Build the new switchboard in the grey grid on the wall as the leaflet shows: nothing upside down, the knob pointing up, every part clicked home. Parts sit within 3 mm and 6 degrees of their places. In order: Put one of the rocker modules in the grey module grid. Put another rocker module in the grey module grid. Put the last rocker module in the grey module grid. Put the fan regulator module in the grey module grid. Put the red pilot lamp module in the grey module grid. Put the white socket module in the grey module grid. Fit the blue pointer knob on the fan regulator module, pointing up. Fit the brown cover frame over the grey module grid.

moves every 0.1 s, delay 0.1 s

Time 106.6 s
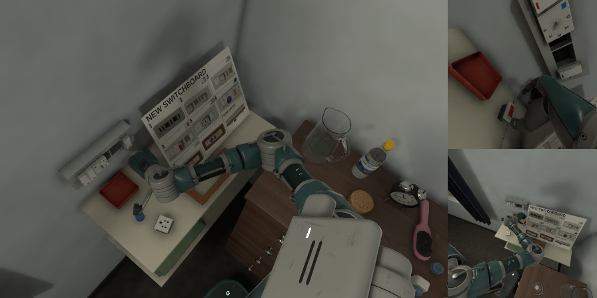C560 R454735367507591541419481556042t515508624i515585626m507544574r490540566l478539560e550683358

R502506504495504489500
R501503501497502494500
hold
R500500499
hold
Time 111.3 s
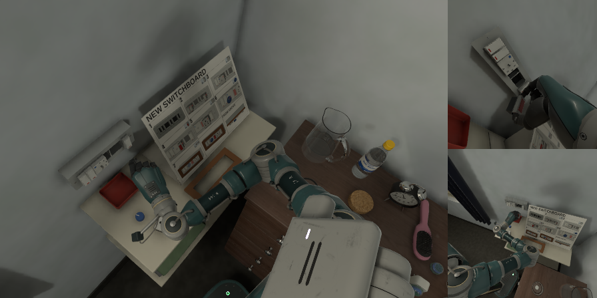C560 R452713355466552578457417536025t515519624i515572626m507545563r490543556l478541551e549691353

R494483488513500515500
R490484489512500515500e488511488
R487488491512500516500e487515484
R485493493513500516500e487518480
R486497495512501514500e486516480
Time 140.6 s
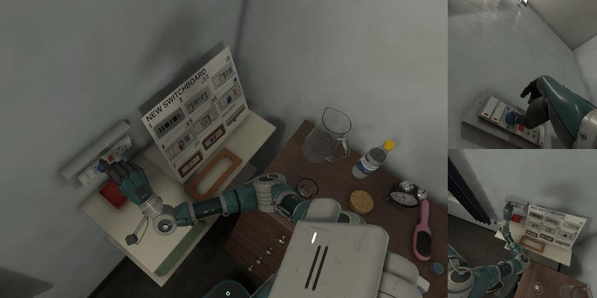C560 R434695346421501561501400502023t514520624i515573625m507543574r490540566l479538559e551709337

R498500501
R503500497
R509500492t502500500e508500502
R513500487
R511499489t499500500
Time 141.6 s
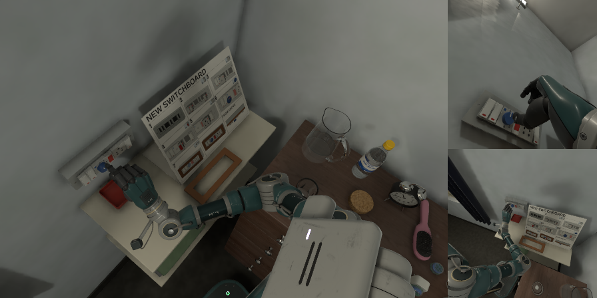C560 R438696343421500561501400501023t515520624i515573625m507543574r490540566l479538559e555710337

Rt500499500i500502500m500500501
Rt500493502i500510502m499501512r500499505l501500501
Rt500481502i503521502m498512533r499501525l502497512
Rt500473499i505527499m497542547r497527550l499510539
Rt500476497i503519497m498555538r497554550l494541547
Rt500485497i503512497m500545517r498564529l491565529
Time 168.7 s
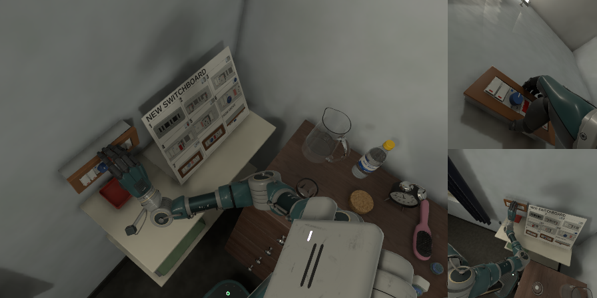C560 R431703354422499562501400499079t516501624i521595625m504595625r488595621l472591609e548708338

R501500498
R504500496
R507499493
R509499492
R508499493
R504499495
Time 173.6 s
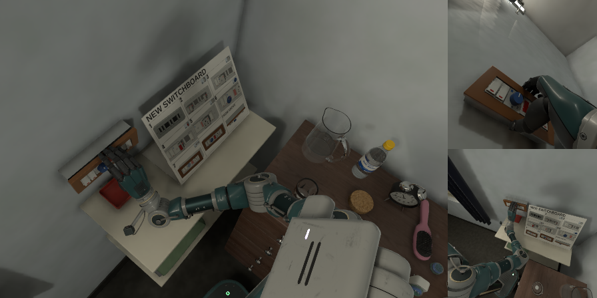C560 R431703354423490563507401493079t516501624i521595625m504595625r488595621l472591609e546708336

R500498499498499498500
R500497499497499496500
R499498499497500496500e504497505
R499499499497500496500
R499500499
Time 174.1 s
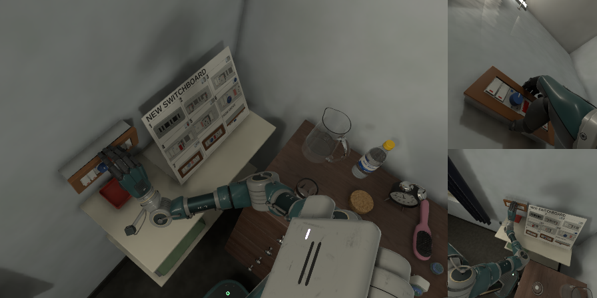C560 R431703354422495562503400497079t516501624i521595625m504595625r488595621l472591609e547708338

Rr500491501
R498500499
R497500499
R498500499
hold
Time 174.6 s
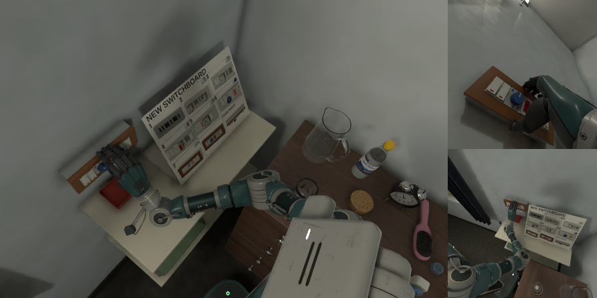C560 R431703354422498562501400498079t515501624i521595625m504595625r487595622l472591609e547707338

hold
R497500501
R494500504
R492500505
R490500507
R488500509
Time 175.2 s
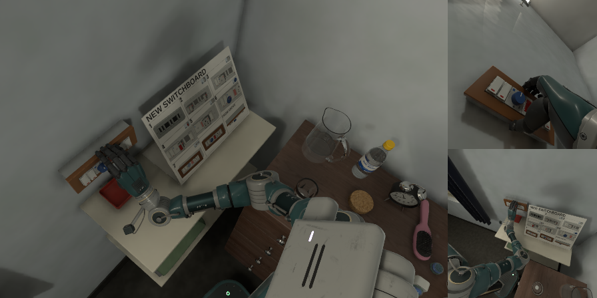C560 R430703355422498562501400498079t515501624i521595625m503595625r487595622l472591609e546707338

R487500510t504554488i499470498r501493500
R488500510
R489500509
R493500505
R498500502
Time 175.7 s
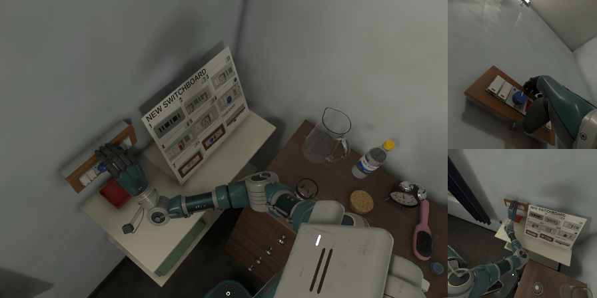C560 R429703355422498562501400498079t515501624i520595625m503595625r487595621l472591609e545707337

R500500500
R501500498
R501500498
hold
hold
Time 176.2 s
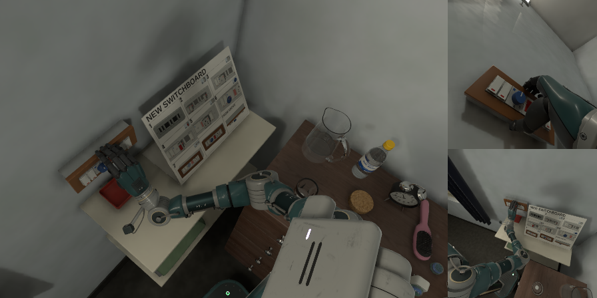C560 R430703355422498562501400498079t515502624i520595625m503596625r487596621l472591609e546707338

R501500497t501528498i500484501m500492500r500496501
R502500497t499500500i499500500m500499500r499500500
R503500496t500499500i500501500m500501500r500501500l500501500
R507501493t500498500i500501500m500501500r500502500l500502499
R515502488t500499500i500501500m500502500r501502500l500503499
R524503482t500498500i500502500m500502500r500503500l500504499
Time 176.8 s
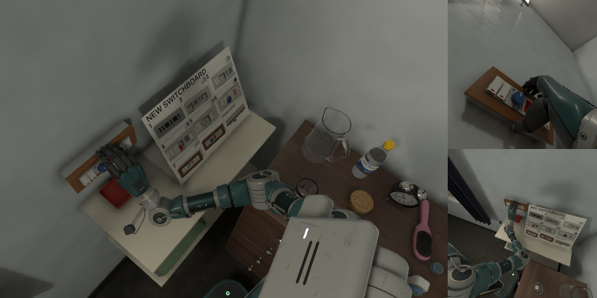C560 R431703354422498562501400498084t515499624i520598624m503598625r487597621l473591609e548708338

R532504477t500491499i500506500m500507500r500507500l499510496
R536505473t500488498m501508500r500508500l500511495
R534505475t500491499i501504500l499510495
R528504479i501503499
R518503486i500502500e513500500
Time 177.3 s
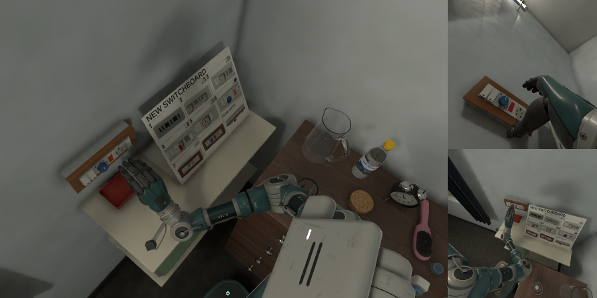C560 R448706343422498562501400498096t515488623i521604624m504606625r487606621l472602604e563711337

R509502492t500501500i500501500l500502499
hold
R500500498
hold
hold
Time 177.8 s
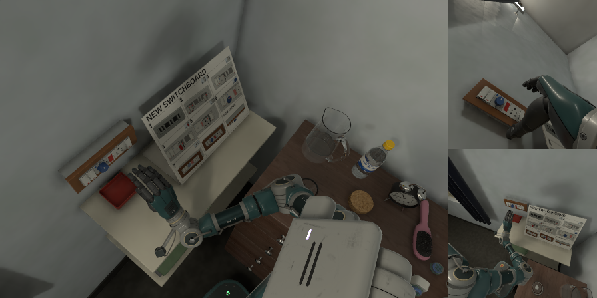C560 R453707340422498562501400498096t515488623i521606624m504606625r487607621l472604602e567711337

hold
hold
hold
hold
hold
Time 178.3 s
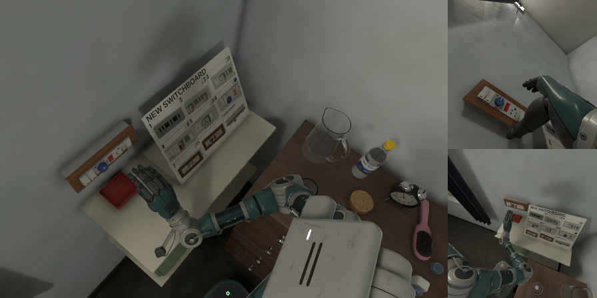C560 R453707340422498562501400498096t515488623i521606624m504606625r487607621l472604602e567711337

hold
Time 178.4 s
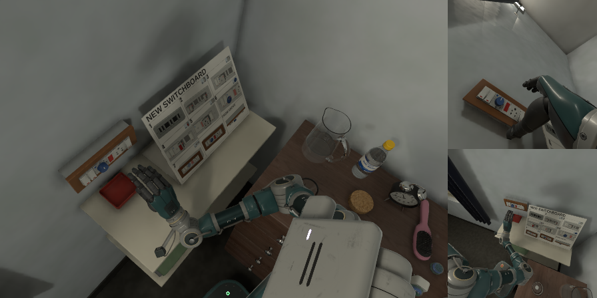C560 R453707340422498562501400498096t515488623i521606624m504606625r487607621l472604602e567711337

hold
hold
hold
hold
hold
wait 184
done
